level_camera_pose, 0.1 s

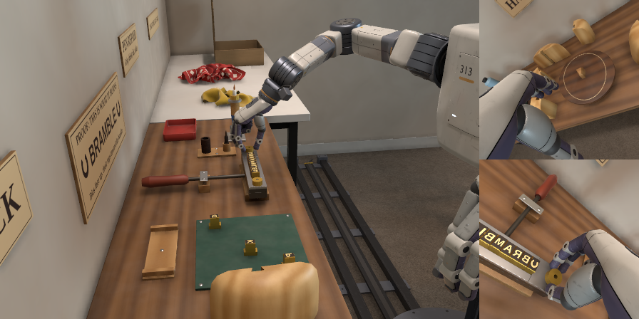R 11 467 1107, 0 100 0, -100 0 -8, 22, tips 15 27 124, 24 63 126, 6 65 125, -10 40 66, -22 39 59. L 242 268 338, 0 100 0, 96 0 29, 96, tips 15 12 123, 21 -106 124, 4 -106 125, -13 -107 122, -28 -104 102. Base. Camera 539, -1 42 91, 100 3 0
R503617527500600500400500492022t500500500i500500500m500500500r500500500l500500500 L560567334500600500596500529096t500500500i500500500m500500500r500500500l500500500 B500500500

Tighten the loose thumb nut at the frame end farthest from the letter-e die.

R503617527500600500400500492019t500503499i500496499m500499500r500500499l501500500
